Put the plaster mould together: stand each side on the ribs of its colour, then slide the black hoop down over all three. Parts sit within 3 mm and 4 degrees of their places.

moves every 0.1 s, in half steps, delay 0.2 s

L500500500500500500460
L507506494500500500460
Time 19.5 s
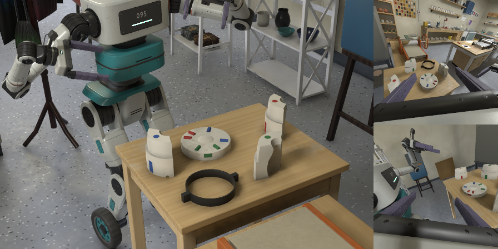C529 R419682689587534537521541411128e329710710 L508654705485542410404471502128e551684799

L520518488500500500460
L538532476504498497500
L554544464507498496500
L565556458509498496470
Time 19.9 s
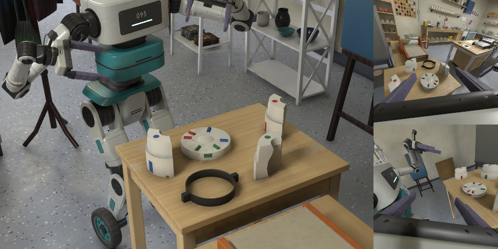C529 R419682689587534537521541411128e329710710 L511656703486542410404471502125e551685800

L569558457511496494500
L571558456512496491500
L570558455513496493500
L570560455511496494500
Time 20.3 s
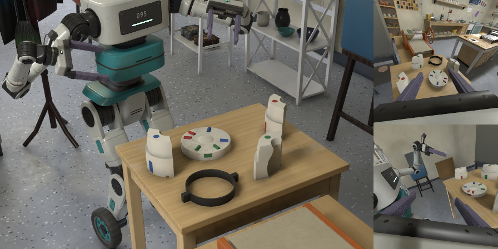C529 R419682689587534537521541411128e329710710 L525669693489550414403476498084e550689801

L570558455511496494500
L571558456513496493500
L571558456513496493500
L569560457511496494500
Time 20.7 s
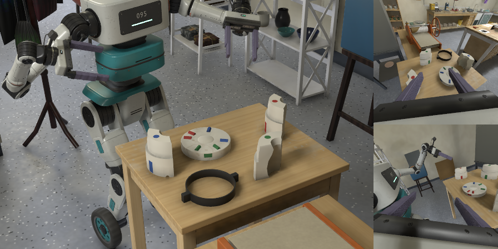C529 R419682689587534536521541411128e329710710 L541682683494558419402481494084e549690797

L569560457511496494500
L565562458513496493500
L563560460511496494500
L554552466507496496500
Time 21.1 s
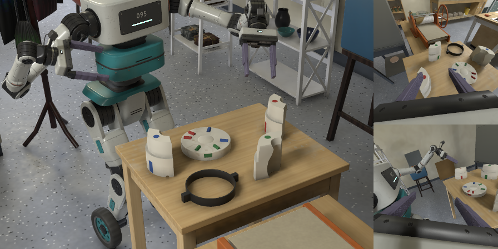C529 R419682689587534536521541411128e329710710 L556696673498566425401486490084e547688790

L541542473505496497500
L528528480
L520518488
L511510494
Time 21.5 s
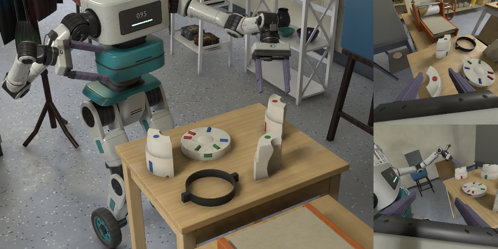C529 R419682688587534536521541411128e329710710 L567707666501571429401489488084e543685781

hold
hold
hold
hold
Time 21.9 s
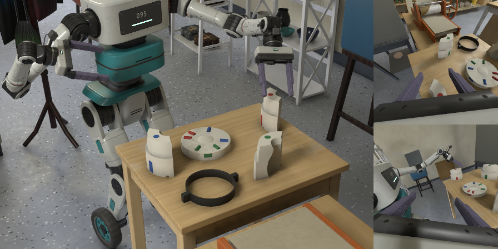C529 R419682688587534537521541411128e329710710 L569709665502570429401489487084e542685779

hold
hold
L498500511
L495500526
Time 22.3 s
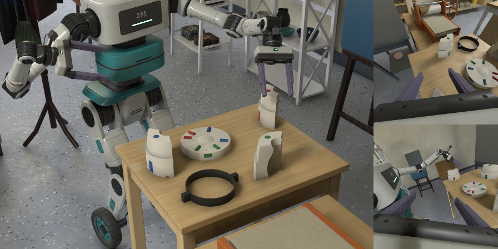C529 R419682688587534537521541411128e329710710 L569709665502570429401490487084e542685780

L493500544
L489500553
L490500549
L493500536
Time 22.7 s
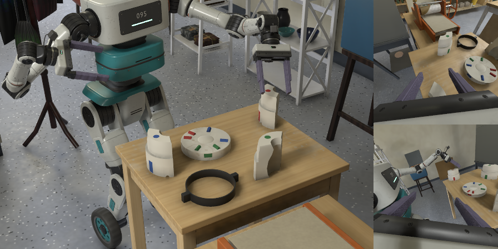C529 R419682688587534537521541411128e329710710 L568709672502570429401490487084e545688785

L497500523
L499500515e500510508
Le498506500
L498500500
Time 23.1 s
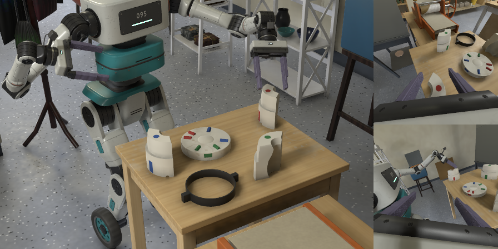C529 R419682689587534537521541411128e329710710 L566709679502570429401490487084e548691794

hold
hold
L500500508
L498500519
L499502525
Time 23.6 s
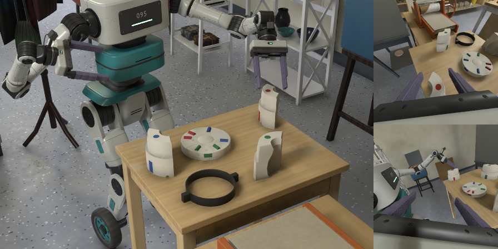C529 R419682689587534537521541411128e329710710 L566709680502570429401489487084e547692794

L499502523
L497500517
L498500511
hold
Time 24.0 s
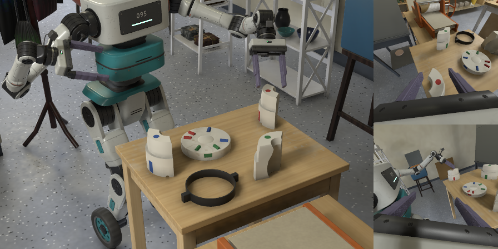C529 R419682689587534537521541411128e329710710 L566709684502570429401490487084e548693799

hold
hold
L500514500
L500530498
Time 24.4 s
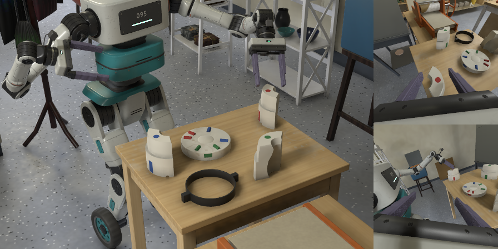C529 R419682688587534537521541411128e329710710 L566709686502570429401489487084e549693800

L502546498
L500552500
L500542500
L500524500500500500460
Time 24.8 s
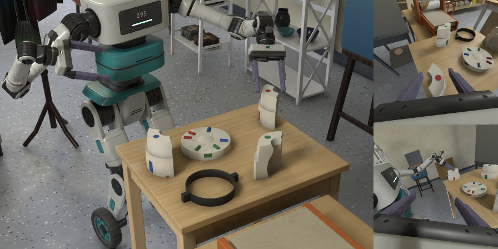C529 R419682688587534537521541411128e329710710 L566716686502570429401489487084e548696801

L500512500500500500460
L500508500500500500460
hold
L500502500500500500460
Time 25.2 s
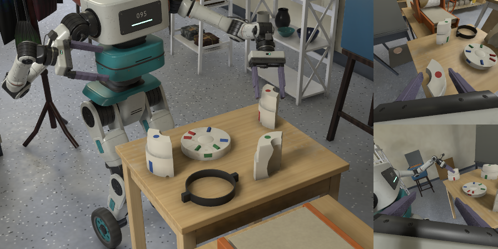C529 R419682688587534537521541411128e329710710 L566721686502570429401489487084e547698802

L500500500500500500460
L500500500500500500490
L500500500500500500490
L500500500500500500490
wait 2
L498488500
L496472499
L488452492
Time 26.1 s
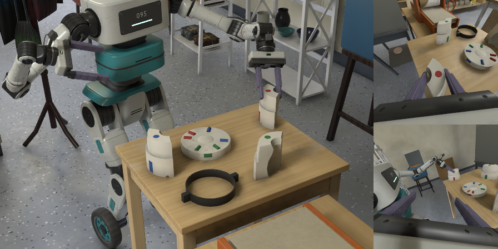C529 R419682689587534537521541411128e329710710 L566722686502570429401489487056e547698802

L474444485498504498500
L451448473500512498500
L429454462500518500500
L417466454498520500500
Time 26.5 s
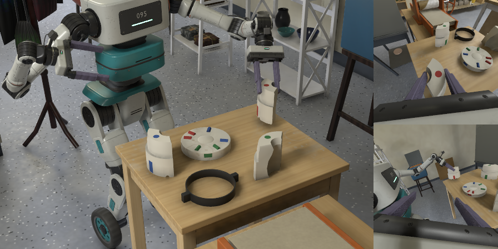C529 R419682688587534537521541411128e329710710 L563714684501571429401490488056e548695800

L410476453498522500500
L410482453498522500500
L410486452498522500500
L408492452500524500500
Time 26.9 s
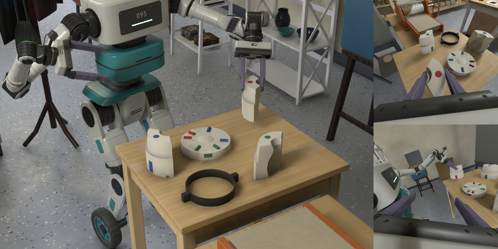C529 R419682688587534537521541411128e329710710 L548708676492571430401490501056e545692789

L408494452500524500500
L409496454498522500500e464498444
L409498454498522502500
L411500455500522502500
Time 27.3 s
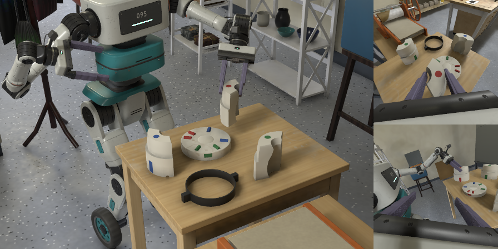C529 R419682688587534537521541411128e329710710 L525706664478571433403490521056e539690777

L415500457500520500500
L427502462498514498500
L440500470498510500500
L457500478
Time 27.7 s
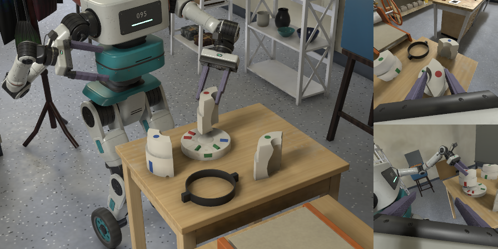C529 R419682688587534537521541411128e329710710 L505707654467571438408489537056e530687765

L472498485500502500500
L486496493
hold
hold
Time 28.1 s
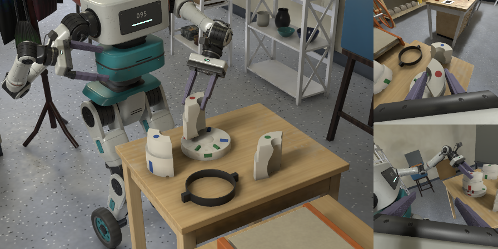C529 R419682688587534537521541411128e329710710 L494707648464571439410490542056e524686759

hold
L500502502
L500508502498500502500
L501516504
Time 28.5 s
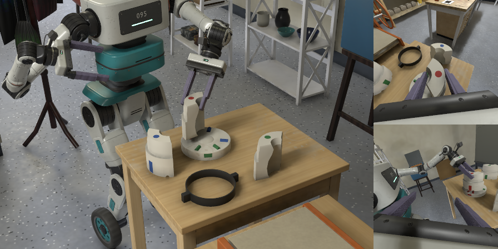C529 R419682688587534537521541411128e329710710 L494707648464571439410490542056e524686759

L499520504498500502500
L498518502
L500512500
L500506502
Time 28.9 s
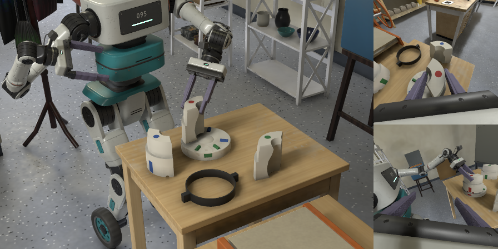C529 R419682688587534537521541411128e329710710 L494712648463570439410489542056e524689760

L500506502500500500510
L500504500500500500508
hold
hold
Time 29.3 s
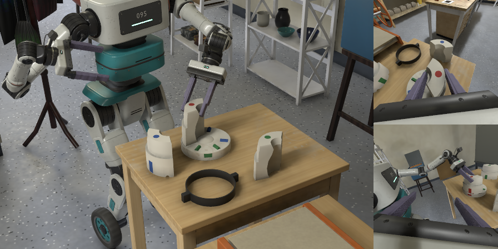C529 R419682688587534537521541411128e329710710 L494714648463570439410489542056e524690761

hold
hold
hold
hold
hold
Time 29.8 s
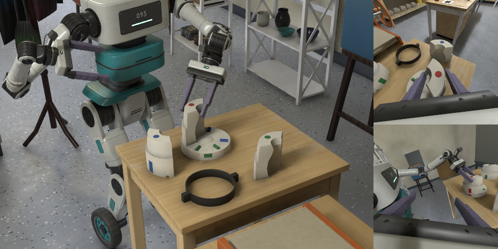C529 R419682689587534537521541411128e329710710 L494714648463570439410489542064e524690761

L500486502
L503466504
L506438507
L507422513
L511426522
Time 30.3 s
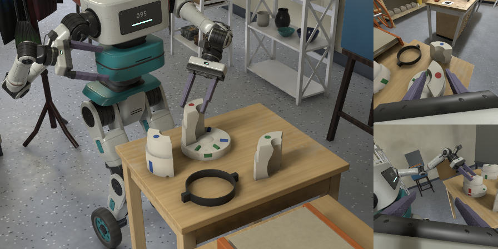C529 R419682688587534537521541411128e329710710 L494709649463570439410489542064e525688760

L516440527e516480509
L515458523e512490510
L510474516
L504488509
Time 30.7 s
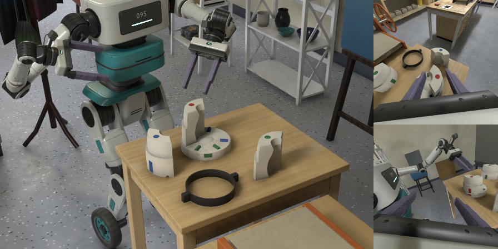C529 R419682689587534537521541411128e329710710 L497693653463570438410489542064e528681761

hold
hold
hold
B501500497
B505500489
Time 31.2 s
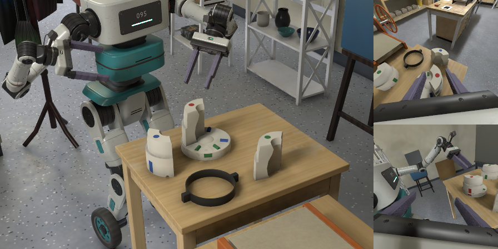C529 R419682688587534537521541411128e329710710 L498691655463570439410489542064e529680762

B510500478
L499502496 B514500466
B518499455
R498500500 L498500498 B523499446
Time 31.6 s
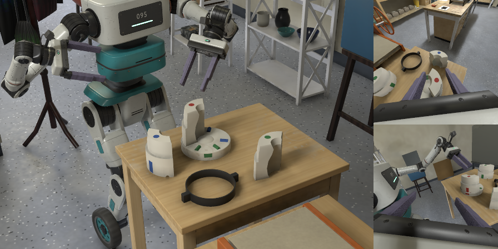C529 R416682687588534532517541410128e328710711 L494691650460570440412489546064e530680757

B526498438
L500502498 B528498432
R498500500 B530498428
R498500500 B531498425
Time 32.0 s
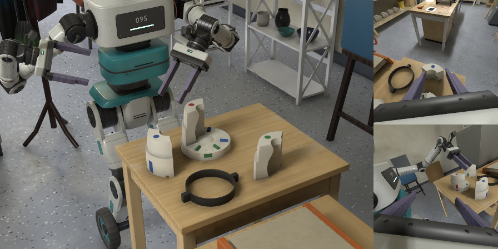C529 R404682681593534516501541409128e322710720 L474691631450570449422489561064e528680732

L500500500 B531498425
B531498427
B529498430
B527498435
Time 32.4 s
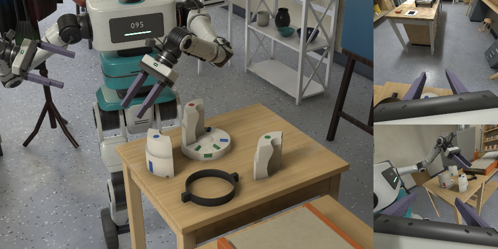C529 R387682677594534494480541411128e317710734 L443691612440570462438489577064e520680698

B524499442
B520499450
B516499460
L502498502 B512499471
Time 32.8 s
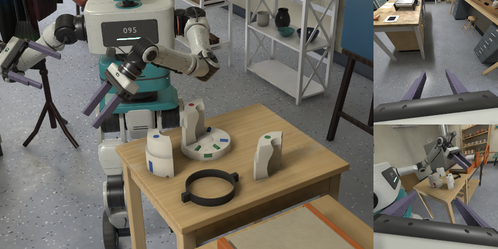C529 R373682676591534476463541417128e315710747 L415691602433570474454489588064e506680670

R502500500 B508500483
L504500499 B503500494
L504500499
hold
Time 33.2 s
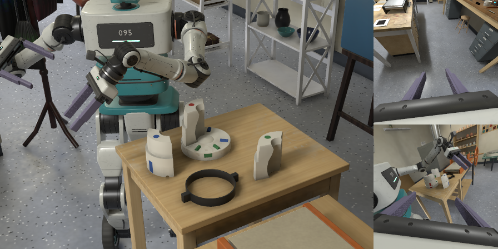C529 R367683677589534469457541420128e314710753 L403691599431570479461489591064e498680658

hold
R500500498
hold
hold
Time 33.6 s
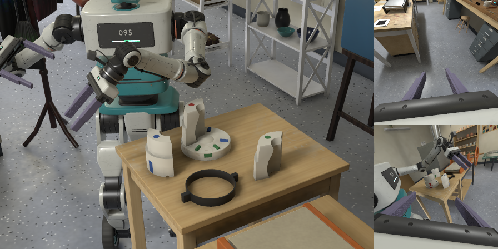C529 R367682677589534470457541419128e314710753 L404691600431570479461489591064e498680659

L517504505500504498520
L535510509499510496500
L544514513501520494500
L546514517500528490500
L549514518499534488500
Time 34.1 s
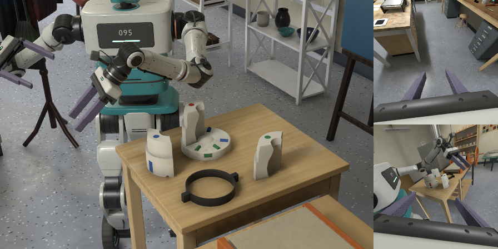C529 R367682677589534470457541419128e314710753 L407692600432571481464490593067e501681659

L549514518499536488500
L548514516497534486500
L550514516497534486500
L550516516497536486500
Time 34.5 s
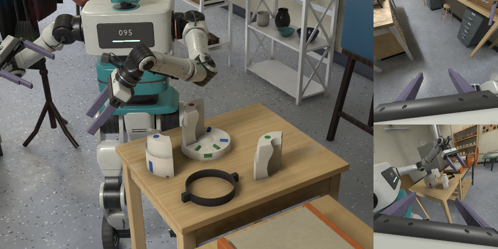C529 R367682677589534469457541420128e314710753 L418696604435576497487492599084e504679658

L550516516496536489500
L548514516494534489500
L550514514494534489500
L550514514494534489500
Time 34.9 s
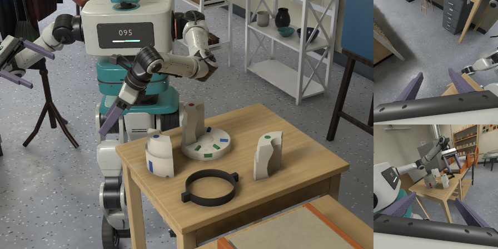C529 R367682677589534470457541420128e314710753 L428698607443581510510495599084e504674658

L550514514492536489500
L552514512490536490500e516480501
L552514512490534490500e525474501
L552514512490534492500e529474502
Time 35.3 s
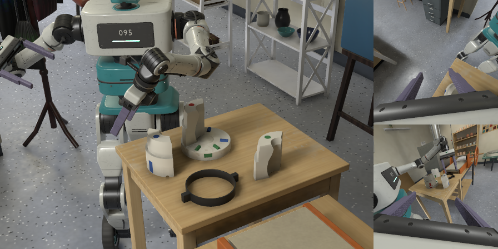C529 R367682677589534470457541420128e314710753 L441702611454587520539499592084e506672658

Re498500500 L552514512490534492500e528474504
L549512510490534492500e528480508
L547512510491532494500e528484506
L547512510493526495500e535488511
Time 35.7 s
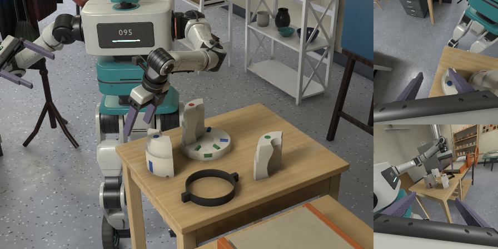C529 R367682677589534470457541419128e314710753 L452705613466591524562503578084e512666659

L545512509493518497500e537496511
L534510507498510498500e529500510
L522504506500504500500e517498505
L511502502e509498502
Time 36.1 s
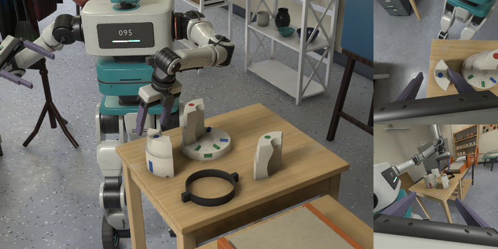C529 R367683677589534470457541420128e314710753 L463708615474594523577505564084e520664661

Le505498503
L500500500
hold
L498502500
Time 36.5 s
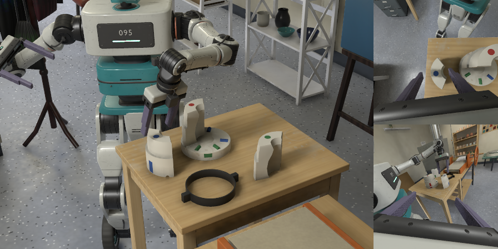C529 R367682677589534470457541420128e314710753 L466709616475594524578505562084e522664661

L498514500
L498530502
L500546502
L500552500
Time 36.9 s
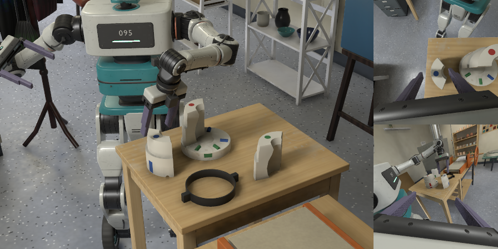C529 R367682677589534470457541420128e314710753 L465710616475594524578505562084e522664661

L500542500
L500524500500500500460
L500512500500500500460
L500508500500500500460
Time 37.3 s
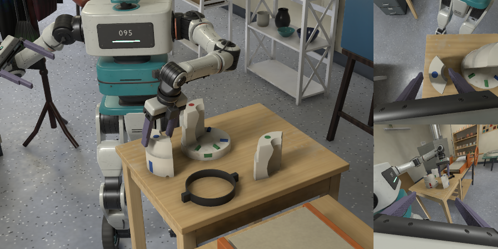C529 R367682677589534470457541420128e314710753 L465720616475594524578505562084e524669662

hold
hold
L500500500500500500460
L500500500500500500490
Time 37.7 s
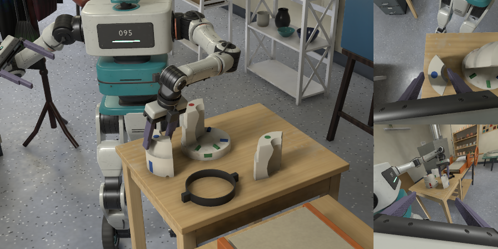C529 R367682677589534470457541420128e314710753 L465722616475594524578505562065e524670662

L500500500500500498490
L500500500500500498490
hold
L500500500
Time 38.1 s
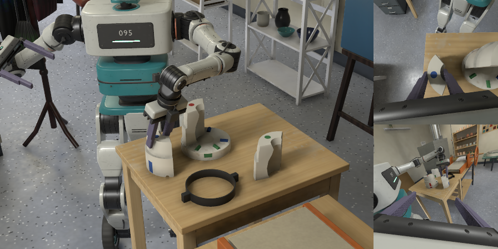C529 R367682677589534470457541420128e314710753 L465722616475594524578505562050e524670662

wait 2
L500486500
L504470499500498500500
L514454497500490502500
L528448496500480502500
L532458497500472500500
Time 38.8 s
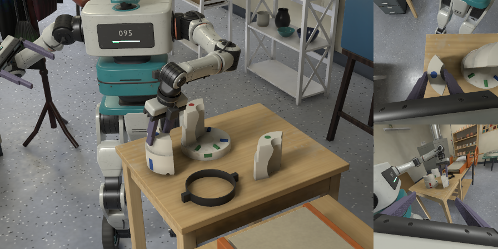C529 R367682677589534470457541420128e314710753 L466718616475594523577505564050e524669662

L532472497500466500500
L530482496500464500500
L530486496500464500500
L530486496500464500500
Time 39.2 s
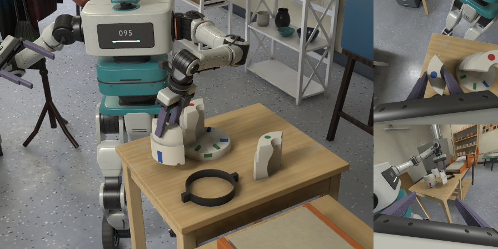C529 R367682677589534470457541420128e314710753 L472711616471594518563505577050e531666665

L532486495500464502500
L532488495500464502500
L530490498500464500500
L531490500500464500500
